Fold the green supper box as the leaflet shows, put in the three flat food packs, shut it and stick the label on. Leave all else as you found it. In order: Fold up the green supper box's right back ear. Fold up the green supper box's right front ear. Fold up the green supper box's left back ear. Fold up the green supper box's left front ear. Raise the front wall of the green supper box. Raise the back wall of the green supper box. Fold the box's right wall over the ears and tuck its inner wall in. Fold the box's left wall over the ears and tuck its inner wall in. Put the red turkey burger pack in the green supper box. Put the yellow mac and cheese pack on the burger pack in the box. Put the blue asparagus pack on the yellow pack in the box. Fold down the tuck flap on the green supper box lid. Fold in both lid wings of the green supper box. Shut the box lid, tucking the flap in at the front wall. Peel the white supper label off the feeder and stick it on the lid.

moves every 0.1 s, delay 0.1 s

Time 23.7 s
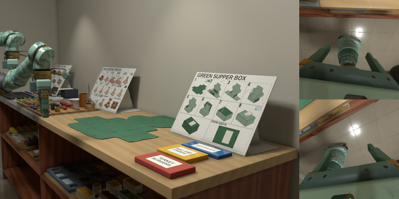C507 R400548534499600499539500408110e346522572 L335531624499600500539501408110e311469691

hold
R500499500
R501498500499499500500
R502496499498497499500
R504494499497496499500 L499499500
R506491499495494499500
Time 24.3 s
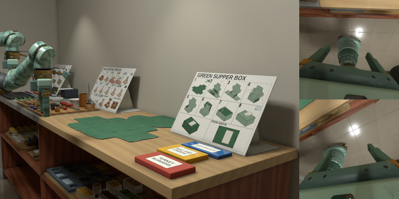C507 R400547534500600498541498409110e346522572 L335531624499600500539501408110e311470691

R507489498493492498500
R509486498492491498500
R511483499491489498500
R512480499489487498500e503502495
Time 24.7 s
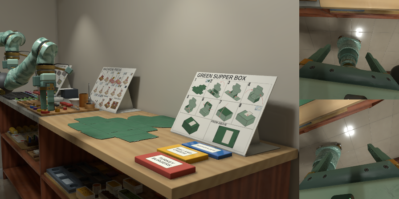C507 R404543533503599489551489415110e347522572 L335531624499600500539501408110e311469691

R512478499487486498500
R513476500485485498500
R515472501483484497500
R515469503481483498500e504502494
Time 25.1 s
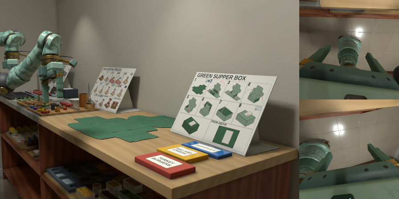C507 R409533533509595471567472431110e349522570 L335531624499600500539501408110e311469691

R514467505479483499500e505502494
R514464508477482499500e504502494
R513461511474481499500e504501494
R512460514472482500500e504502493
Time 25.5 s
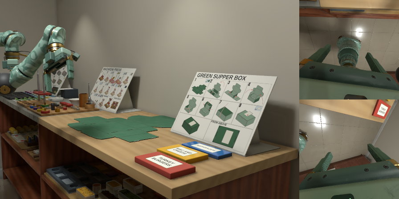C507 R416519535522582447581455463110e351522568 L335531624499600500539501408110e311469691

R510459518470482500500e504502493
R508457523467483501500e504502493
R505457528464484501500e504503492
R502459534462485501500e504504491
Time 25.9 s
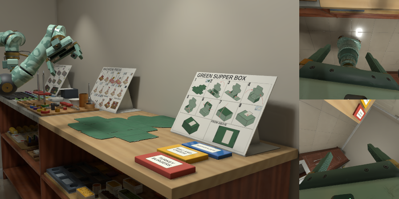C507 R420503542536557426586449502110e352523565 L335531624499600500539501408110e311469691

R498461540460486501500e503504490
R494464545457488501500e503505490
R487469547450492502500e502509486
R478472550436500503500e500516478
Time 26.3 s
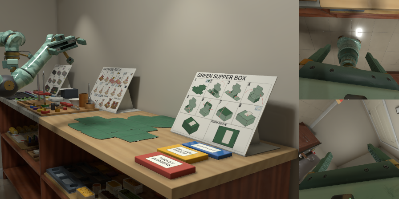C507 R421486558553511416582466547110e354524562 L335531624499600500539501408110e311469691

R472475556425509501500
R472483563426513497500
R478494570432513495500e501512473
R484507576437511494500e502507477
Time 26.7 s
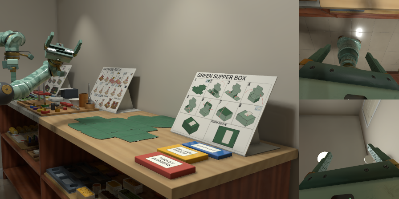C507 R410474585549431447586528543110e353531552 L335531624499600500539501408110e311469691

R487524579439510493500e503505479
R489542579440509491500e504504479
R493557573443505492500e505502480
R499563563449499496500e507499481
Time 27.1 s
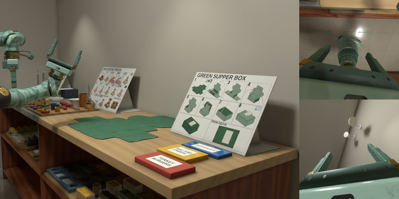C507 R404484619538409518593537495110e354533543 L335531624499600500539501408110e311469691

R503559552457491503500e510495484
R507549542466485513500e513491487
R508541534472482522500e515487489
R507538528475482528500e515486490
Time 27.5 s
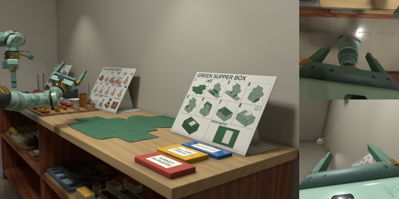C507 R405509643535440572593533483110e357532537 L335531624499600500539501408110e311469691

R504539521476484531500
R501540513476487533500
R498541505476490533500
R496542499476493531500e511486493
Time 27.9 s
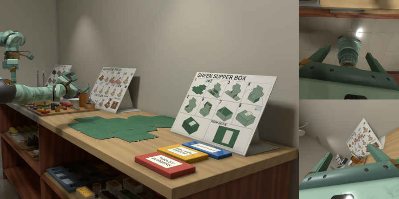C507 R407527652532485594574565485110e364525534 L335531624499600500539501408110e311469691

R495539494475496527500e511485496
R497533488474498522500
R499526484474498517500
R501519481474498512500
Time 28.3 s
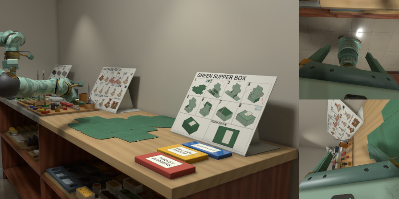C507 R406544650522531592544581462110e369519531 L335531624499600500539501408110e311469691

R502514478474497509500
R502508476475497507500e511476505
R501503474476497506500e509478504
R501500472477497505500e508478504
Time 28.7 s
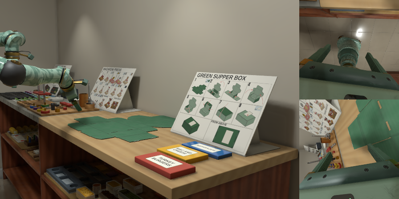C507 R407550641512566575534568435110e374508532 L335531624499600500539501408110e311469691

R502497470479497504500
R502494469480497503500
R502491469481497503500
R502489470482497502500
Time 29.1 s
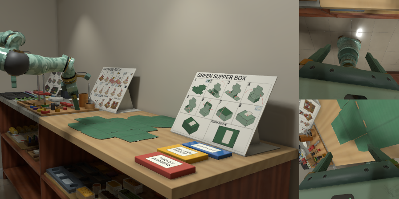C507 R408549628505586551532547418110e378499533 L335531624499600500539501408110e311469691

R502488472483498502500e503483503
R502487473484498501500e502485503
R503486475486497501500e502485502
R503486476488497501500e502487500
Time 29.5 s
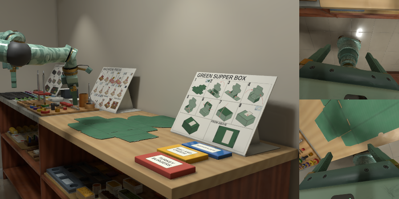C507 R409544615501596528534526409110e379491533 L335531624499600500539501408110e311469691

R503486479489498500500
R503487481490498500500
R502488484491498500500
R502489486493498500500
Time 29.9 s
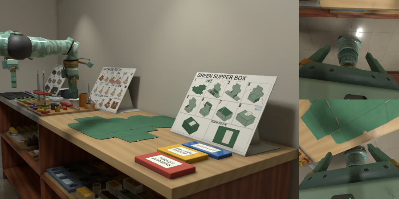C507 R410539605500599511537511408110e380485533 L335531624499600500539501408110e311469691

R502491488494499500500
R502492490495499500500e500497501
R501494493496499499500
R500496496
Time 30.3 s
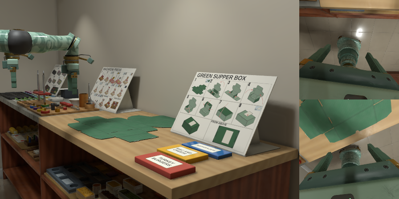C507 R411535600500600502539502408110e381482533 L335531624499600500539501408110e311469691

hold
hold
hold
B501499500
B502497501
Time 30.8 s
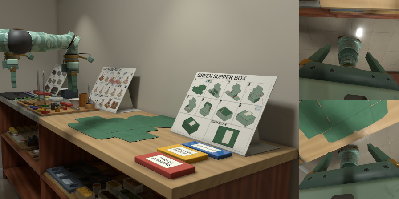C507 R411534599500600500539500408110e381481533 L335531624499600500539501408110e311469691

B504494503
B506491504
B509488505
B511485506
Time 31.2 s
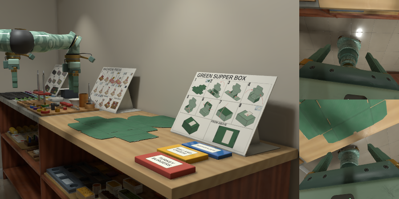C507 R413534599500600500539500408110e383481533 L336531623499600500540500408110e312469690

B513482508
B515479509
B517477510
B519475511
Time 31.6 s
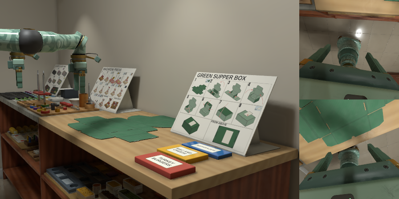C507 R421534597500600500542500409110e392481530 L344531620499600500542500409110e318469686

B520473512
B522471512
B523469513
B524467514
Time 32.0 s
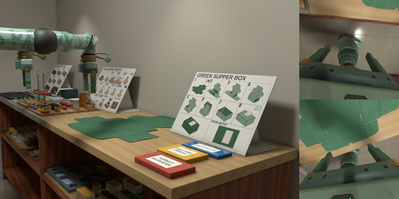C507 R433534596500600500545500411110e407481528 L355531615499600500545500411110e327469681

B524466514
B525466514
B526466515
B526466515
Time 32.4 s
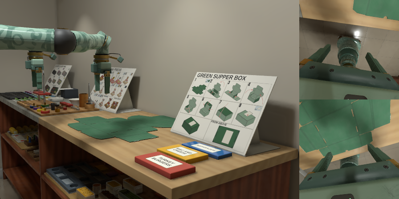C507 R447534594500600500549500413110e424481525 L369531610499600500549501413110e338469675

B526465515
B525465514
B525466514
B524468514
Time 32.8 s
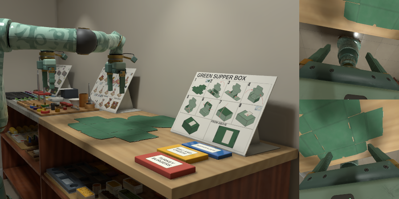C507 R463534593500600500552500415110e443481523 L384531605499600500553501415110e349469668

B523469514
B522470513
B521471512
B520473511
